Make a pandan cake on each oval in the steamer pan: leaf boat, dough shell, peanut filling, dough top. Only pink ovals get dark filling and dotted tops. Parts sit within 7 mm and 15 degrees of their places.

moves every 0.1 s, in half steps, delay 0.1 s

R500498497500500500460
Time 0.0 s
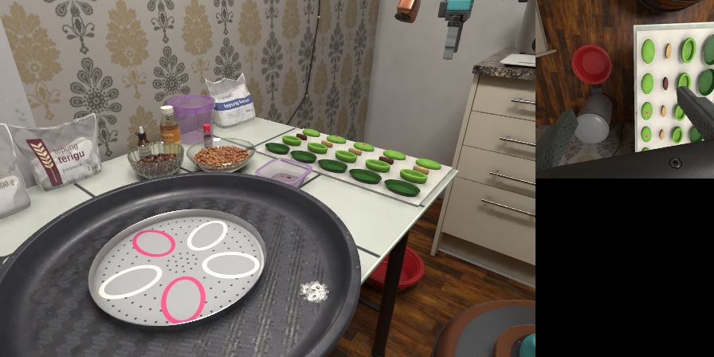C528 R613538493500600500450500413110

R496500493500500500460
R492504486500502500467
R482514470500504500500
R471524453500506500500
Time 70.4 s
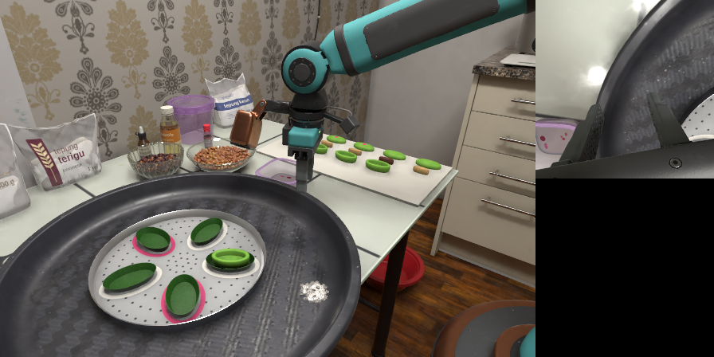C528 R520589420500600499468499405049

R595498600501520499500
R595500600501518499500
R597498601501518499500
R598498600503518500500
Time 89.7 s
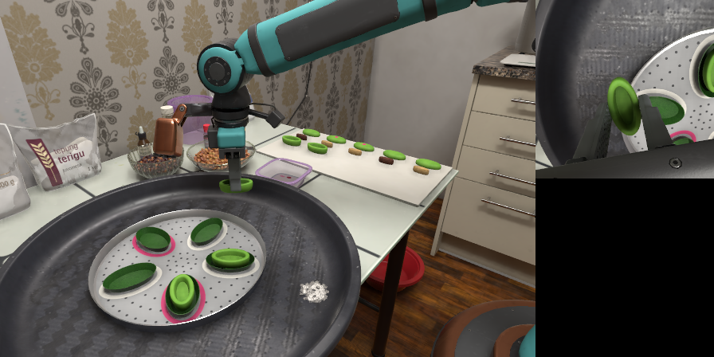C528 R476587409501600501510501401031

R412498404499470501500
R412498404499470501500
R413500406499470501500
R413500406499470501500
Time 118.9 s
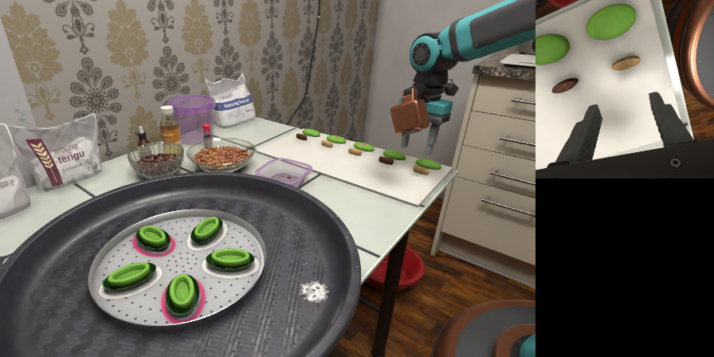C528 R593592465499600499569500428054

R521534510
R508518503501498499500
hold
hold
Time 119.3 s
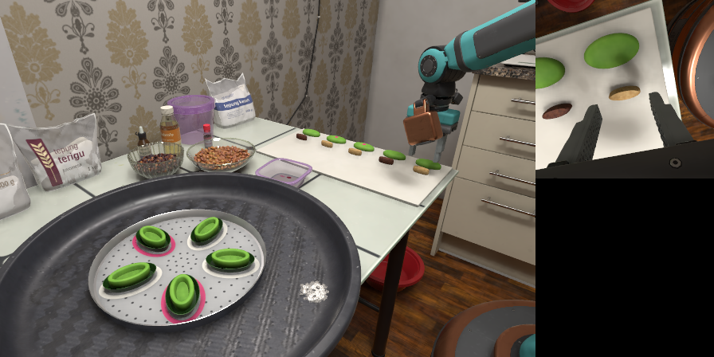C528 R597598467500600499572500431054

R499498499
hold
hold
hold
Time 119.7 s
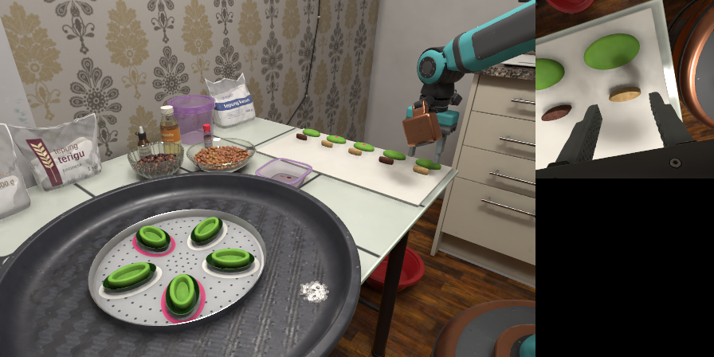C528 R597599467500600499572500430054

R500498497
hold
hold
R500498497
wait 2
R501510499
R503520497503500500500
R503530497
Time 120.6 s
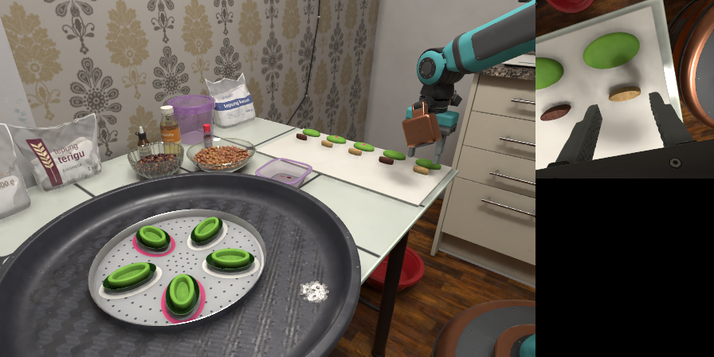C528 R597600467500600500572500430054

R501530499
R501526499500498500500
R501520499500498500493
R500512497
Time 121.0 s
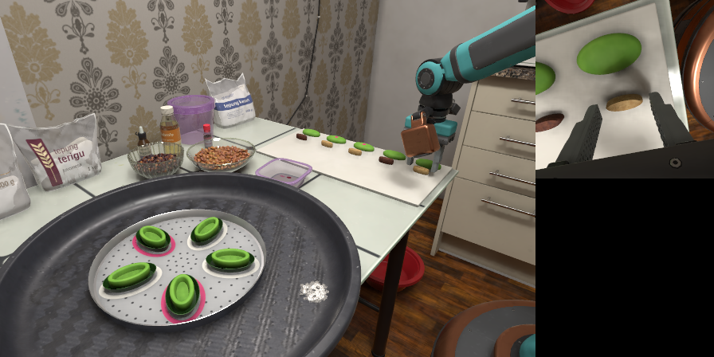C528 R597605467500600500572500431054

R500506497
hold
R501500499
R500498500500500500492
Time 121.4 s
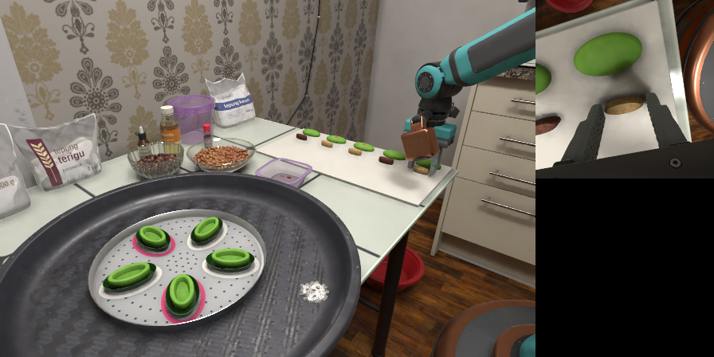C528 R597607467500600501572500431047

hold
R500498500500500500493
hold
hold
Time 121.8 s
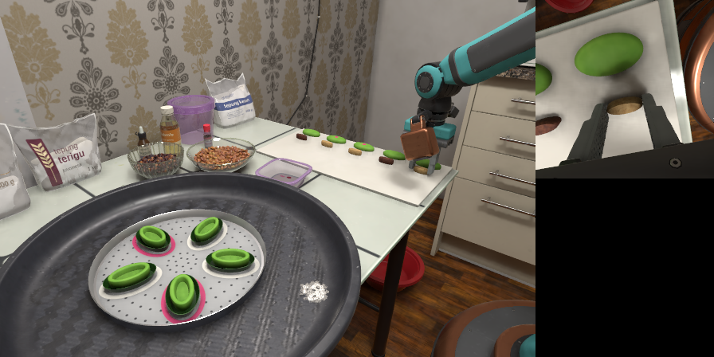C528 R597607467500600500572500431038

hold
hold
R501488499
R500474497
R497446494
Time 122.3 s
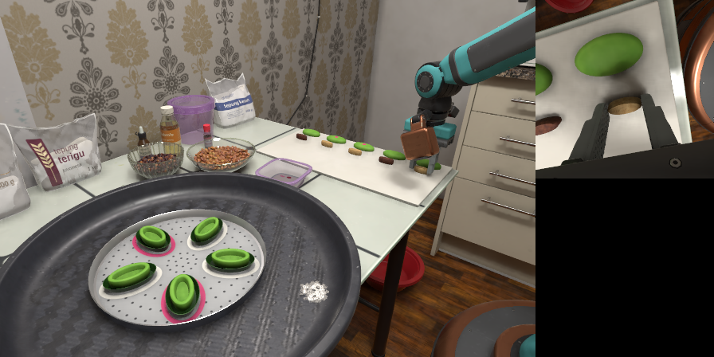C528 R597605467500600500572500431036

R489426489499498501500
R466414471499494501500
R441420454500490500500
R416444434500486500500
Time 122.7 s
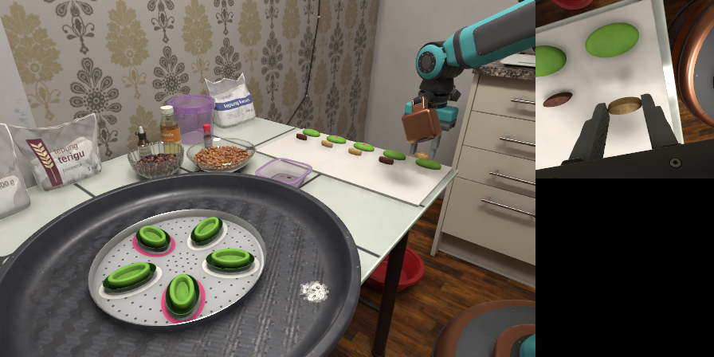C528 R592592463500600500574500433036

R403468424500484500500
R396488420499482501500
R395496418499480501500
R395500418499480501500
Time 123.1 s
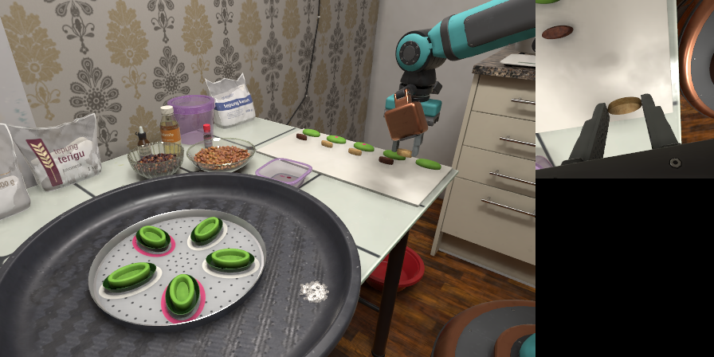C528 R574588450500600500581500441036

R395500415499480501500
R393500417499482501500
R393500417500482503500
R395500418500482503500
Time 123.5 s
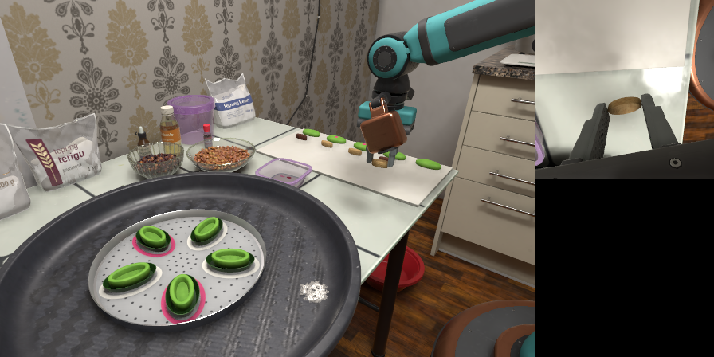C528 R555588435501600500587500451036

R395500418499480501500
R395500418499480501500
R392500418499482501500
R393500417499482501500
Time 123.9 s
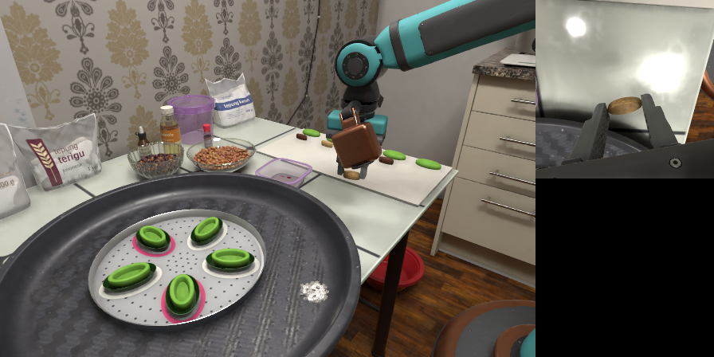C528 R536588421500600501592500461036

R393500417499482501500
R393500417499480501500
R393500420499480501500
R395500418499482501500
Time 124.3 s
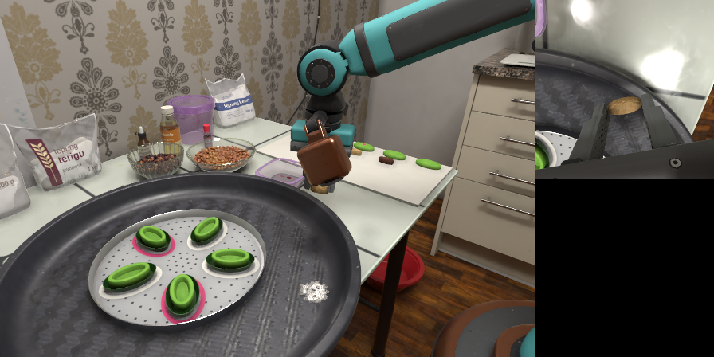C528 R518588407500600500596500472036

R393500420499482501500
R393500417499482501500
R393502420499480501500
R396508420499482501500
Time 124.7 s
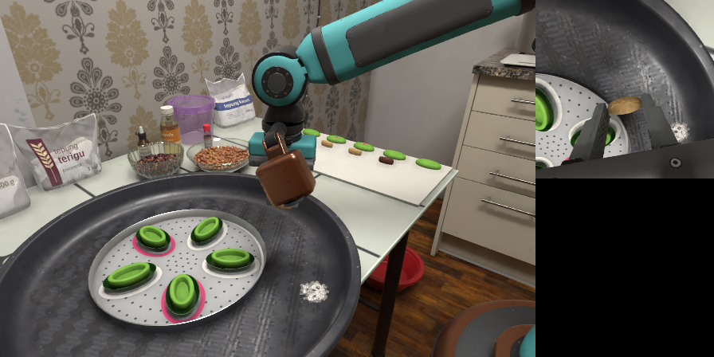C528 R499588393500600500599500483036

R399516423499482501500
R413528434499484501500
R431536447499488501500
R458536468499492501500
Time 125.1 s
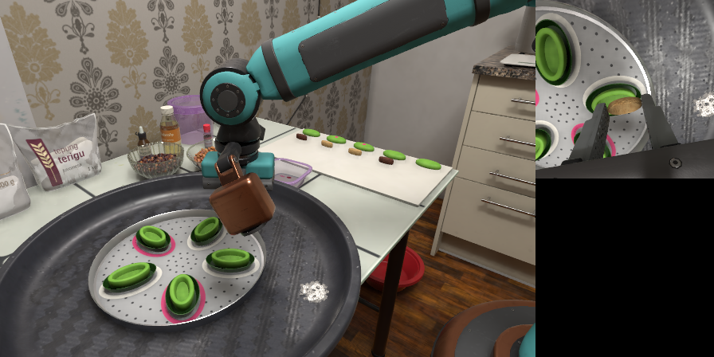C528 R482592381500600500600500493036

R480528483
R494516494
hold
hold
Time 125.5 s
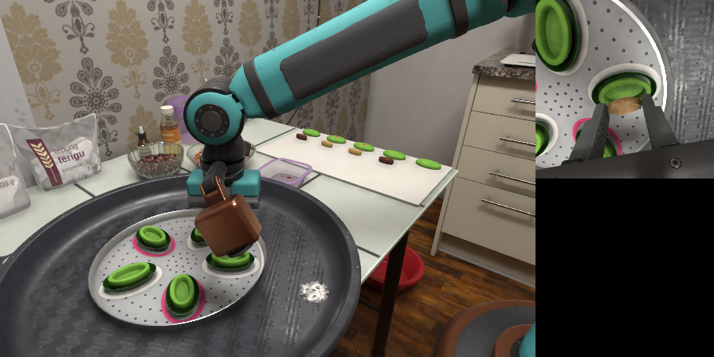C528 R479596378500600500600500494036

R501498501
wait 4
R503496503
hold
hold
hold
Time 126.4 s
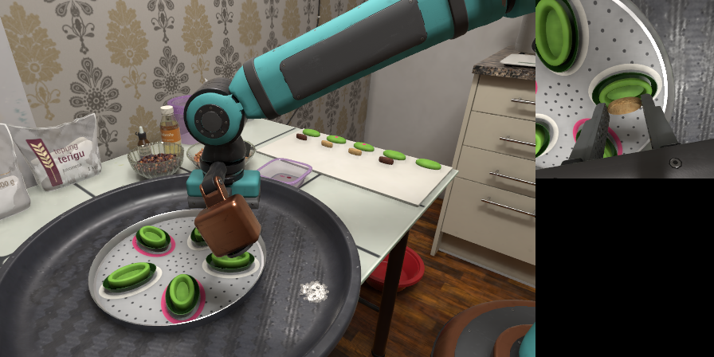C528 R479596379500600500600500494036

R503508500
R504520501501502501500
R506528500
R503526500
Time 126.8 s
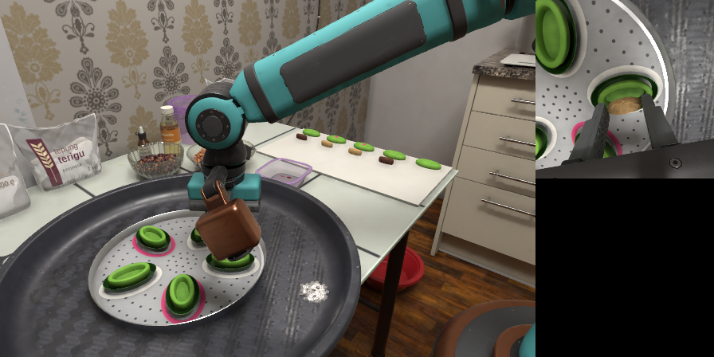C528 R480600379500600500600500494036

R503518500
R501512501
R503506500
R503500500500500500517
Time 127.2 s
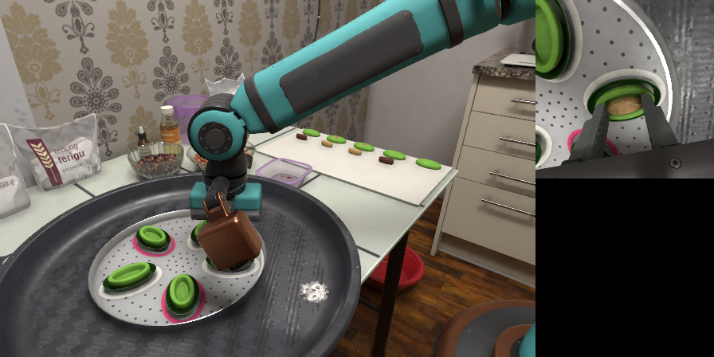C528 R480603379499600500600501493036

hold
hold
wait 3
R503486500
R504472501
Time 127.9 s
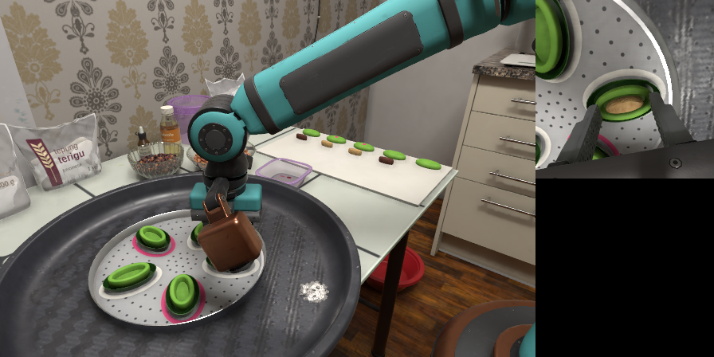C528 R480603379500600500600500493053

R511448511500502500500
R525434526500504500500
R550434554500510500500
R574448579500512500500
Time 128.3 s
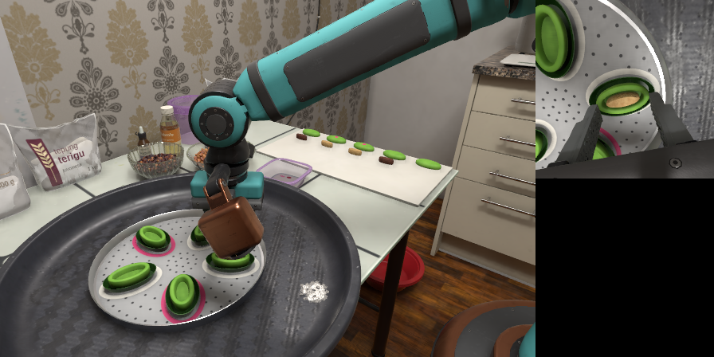C528 R482594381500600500600500492053

R590470594500516500500
R594484599500516500500
R597494599500516500500
R598498600501516499500
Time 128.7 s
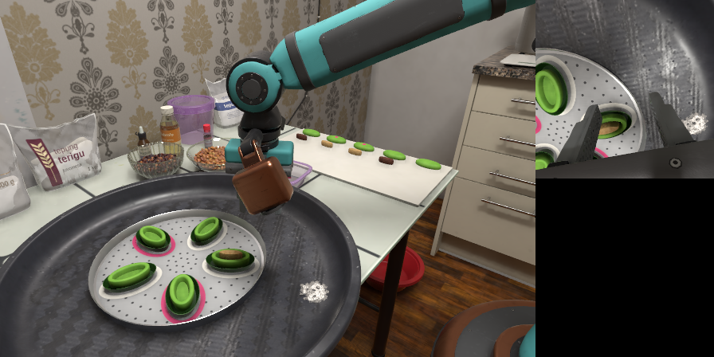C528 R497589397499600500599500483053

R597498601501516499500
R597498601501518499500
R597500601500518500500
R597498601500518500500
